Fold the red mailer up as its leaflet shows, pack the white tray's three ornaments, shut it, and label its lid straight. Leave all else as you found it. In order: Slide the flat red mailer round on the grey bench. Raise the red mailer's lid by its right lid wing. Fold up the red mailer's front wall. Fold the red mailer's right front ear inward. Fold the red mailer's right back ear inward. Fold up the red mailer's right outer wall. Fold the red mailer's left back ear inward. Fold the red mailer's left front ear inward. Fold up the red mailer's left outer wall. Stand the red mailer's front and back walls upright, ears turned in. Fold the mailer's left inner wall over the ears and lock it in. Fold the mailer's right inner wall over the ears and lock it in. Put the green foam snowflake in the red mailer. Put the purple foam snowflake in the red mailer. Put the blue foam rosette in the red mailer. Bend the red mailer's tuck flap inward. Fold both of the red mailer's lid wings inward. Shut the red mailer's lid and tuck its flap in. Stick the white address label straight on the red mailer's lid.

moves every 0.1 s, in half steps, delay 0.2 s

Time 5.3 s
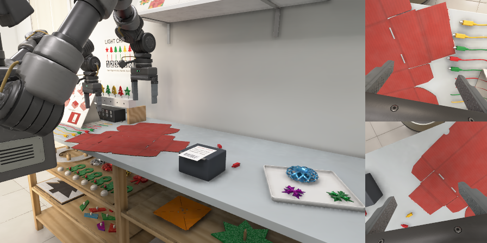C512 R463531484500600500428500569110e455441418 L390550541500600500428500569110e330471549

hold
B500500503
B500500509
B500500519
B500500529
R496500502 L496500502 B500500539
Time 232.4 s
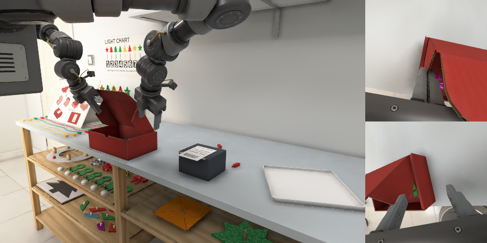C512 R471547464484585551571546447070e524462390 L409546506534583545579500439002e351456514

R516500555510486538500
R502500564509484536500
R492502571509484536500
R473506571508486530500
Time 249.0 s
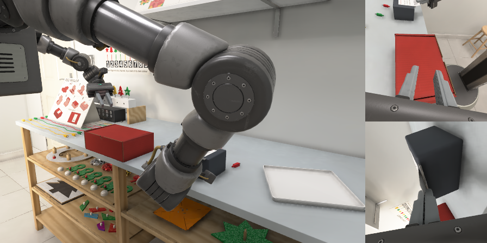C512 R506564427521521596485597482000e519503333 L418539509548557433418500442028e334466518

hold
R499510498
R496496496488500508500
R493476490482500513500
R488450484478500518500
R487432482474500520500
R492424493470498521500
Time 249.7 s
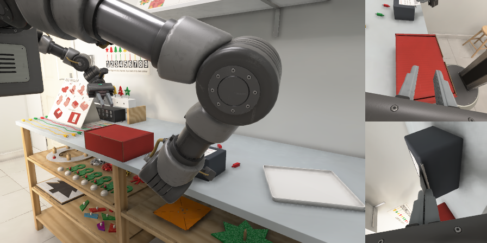C512 R505562427520527594481595477000e521499331 L418540509548557433418500442028e333466518

R500426504471498523500
R509430513471498523500
R512434516472498520500
R513452509480500514500
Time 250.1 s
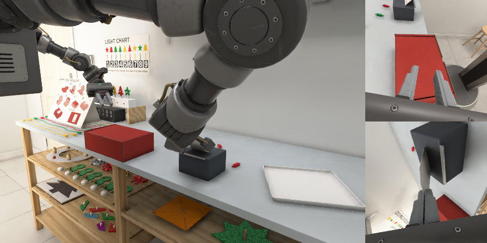C512 R504547425514547587468585459000e522480320 L418539509548557433418500442028e334466518

hold
hold
R501500502
R500500504
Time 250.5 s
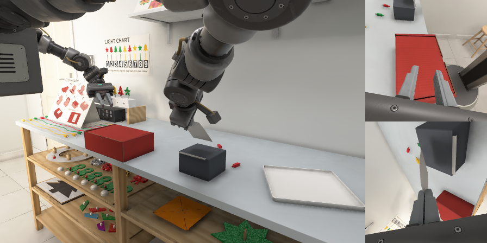C512 R506538427509559580460576449000e521471316 L418539509548557433418500442028e334466518

R480496532495500503500
R454490569488500508500 L500502500501498502500
R440486594484498512500e543514637 L499502503
R439486599484498512500e538496658 L500502504
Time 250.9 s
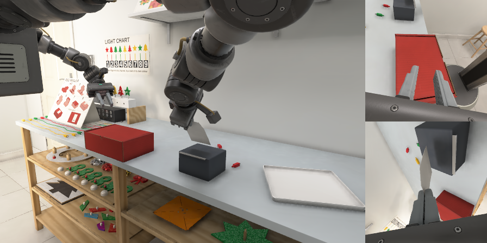C512 R504538429508560579459575448000e522472318 L418539509548557433418500442028e334466518

R440484596483500511500e525486668
R437484594483500511500e512478670
R433486591483500511500e495470670
R432490587483500511500e478464660
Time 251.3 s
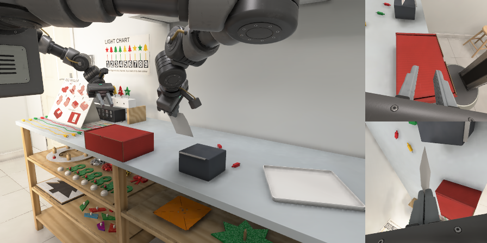C512 R492535449502569572454565439000e530473349 L418540509548557434419500441028e333466518

R427490587484500512500
R422490585482498513500
R418492578482498513500
R413494572484500512500
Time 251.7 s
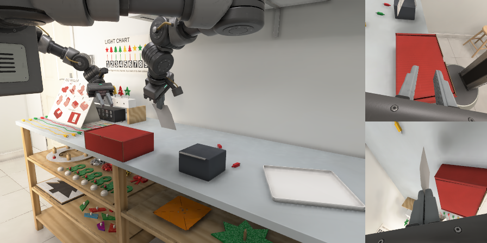C512 R478533468495577564449553432000e527467382 L418539509548558434419500441028e333466518

R408498567484500512500e436482614
R405500565484498512500e430482606
R404500563484498512500
R405500560484500512500
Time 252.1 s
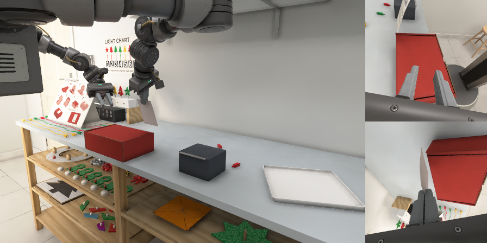C512 R460532484487583554445539426000e515463408 L418540509548558434419500441028e333466518

R434500542488500508500
R472500516
hold
hold
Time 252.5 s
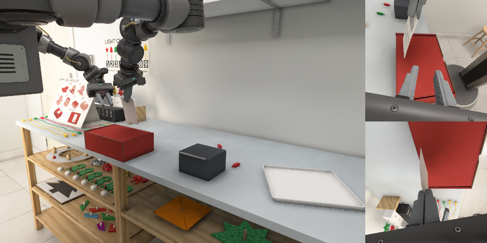C512 R442532496480588544443526422000e501461425 L418540509548557434419500441028e333466518

hold
hold
R499500503
L496500502
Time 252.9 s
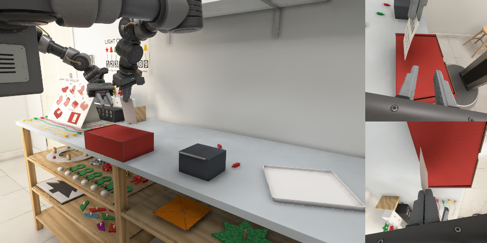C512 R442532496480587544443526422000e501461425 L418539509548558434419500441028e333466518

hold
hold
hold
L500500500
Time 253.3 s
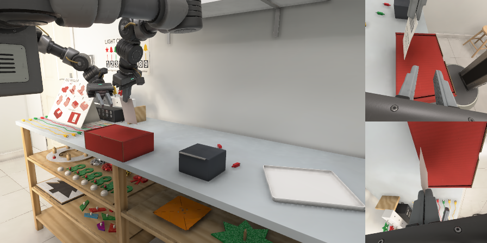C512 R442532496480588544443526422000e501461425 L418540509548557434419500441028e333466518

R500508500
R498530501
R496544497
R493540490502498499500
